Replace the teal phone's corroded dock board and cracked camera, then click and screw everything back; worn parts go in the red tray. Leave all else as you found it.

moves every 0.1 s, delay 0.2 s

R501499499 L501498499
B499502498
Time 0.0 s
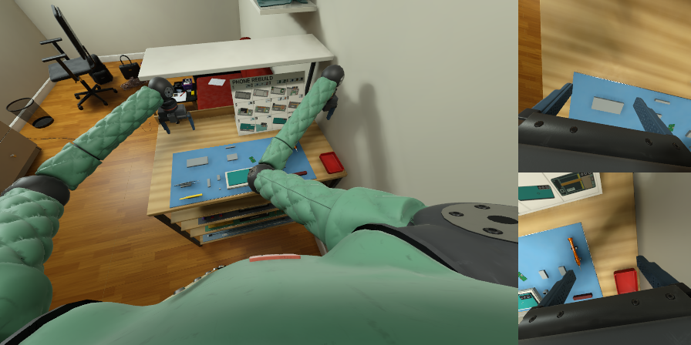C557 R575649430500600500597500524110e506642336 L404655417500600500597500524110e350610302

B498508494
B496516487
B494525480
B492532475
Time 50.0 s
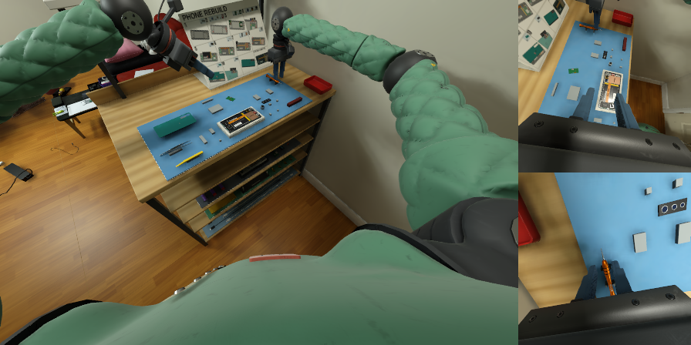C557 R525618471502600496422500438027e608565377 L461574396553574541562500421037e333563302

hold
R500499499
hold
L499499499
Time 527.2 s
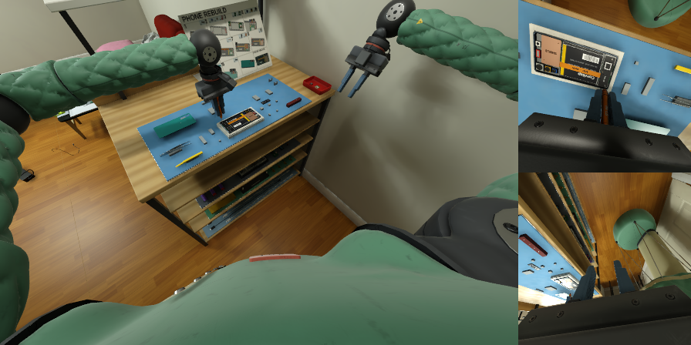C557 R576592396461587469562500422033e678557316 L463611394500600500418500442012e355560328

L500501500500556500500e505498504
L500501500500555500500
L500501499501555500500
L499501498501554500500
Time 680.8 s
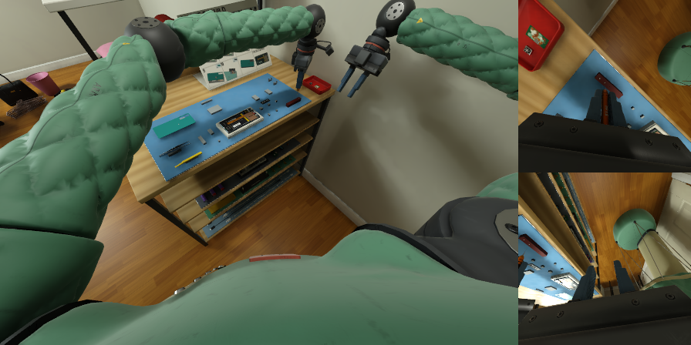C557 R575592396461587469562500422033e677557316 L543608436500600499463499407012e443544358

L499504499500500500500
L499501499
hold
L499498498
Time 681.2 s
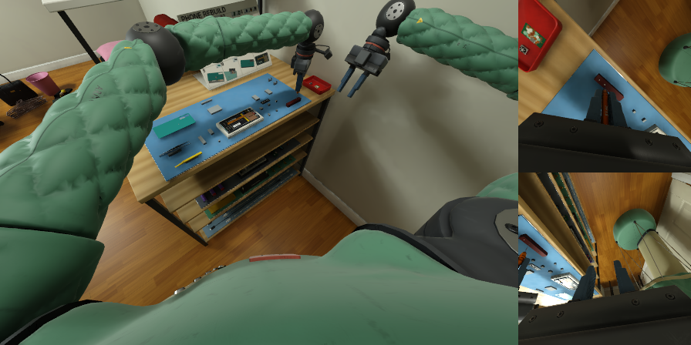C557 R575592396461587469562500422033e677557316 L543612436500600500463500407012e443546358

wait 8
L499499499
L500500499
L500501499
L500501499
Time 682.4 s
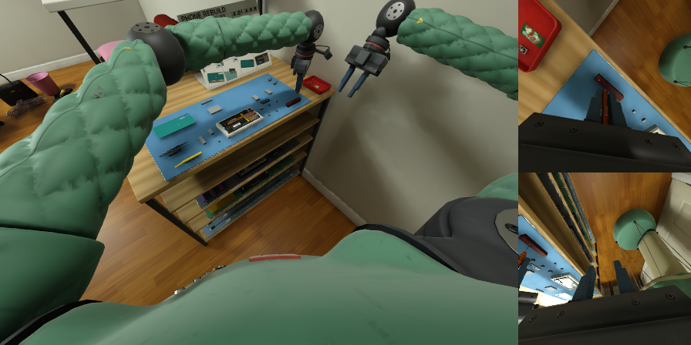C557 R575592396461587469562500422033e677557316 L543612436500600500463500407012e443546358

L499501499
hold
hold
L499498498
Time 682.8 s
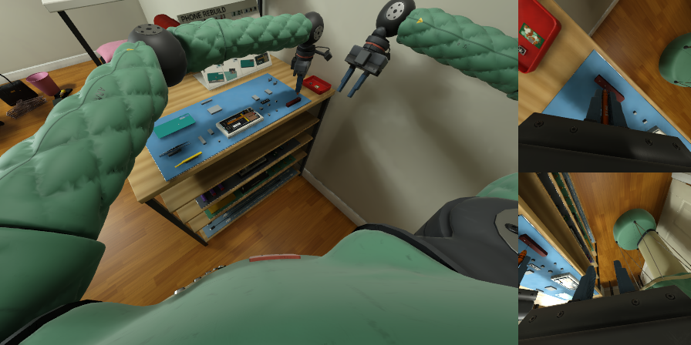C557 R575592396461587469562500422033e677557316 L544613436500600500463500407012e443547358

L499497498
L499495499
L499495499
L499496498
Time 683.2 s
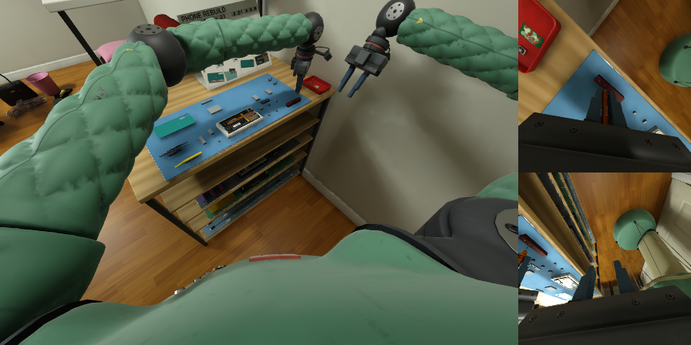C557 R575592396461587469562500422033e677557316 L543613436500600500463500407012e443547358

hold
hold
hold
hold
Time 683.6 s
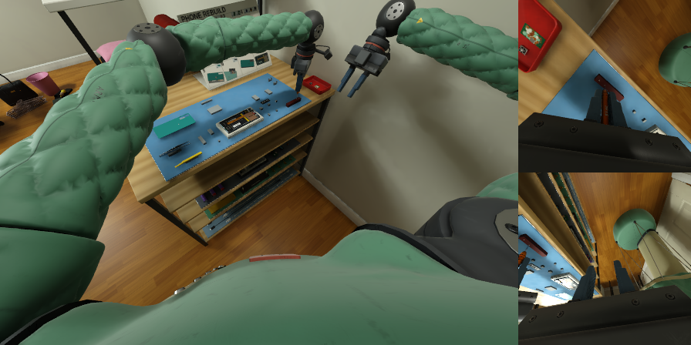C557 R575592396461587469562500422033e677557316 L543612436500600500463500407012e443546358

hold
hold
hold
L499495499
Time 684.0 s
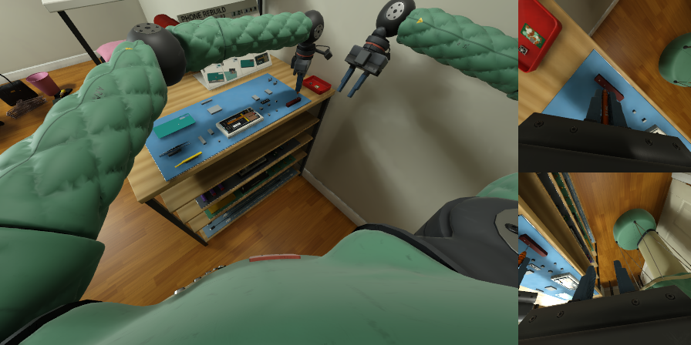C557 R575592396461587469562500422033e677557316 L543612436500600500463500407012e443546358

L499492499
L499490498
L499490498
L500493499
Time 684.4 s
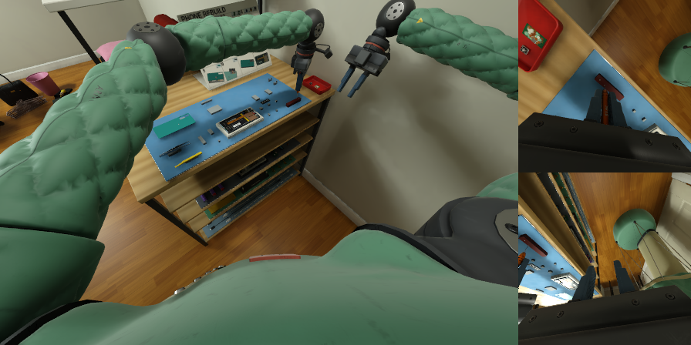C557 R575592396461587469562500422033e677557316 L543611436500600500463500407012e443546358

L500496499
hold
hold
hold
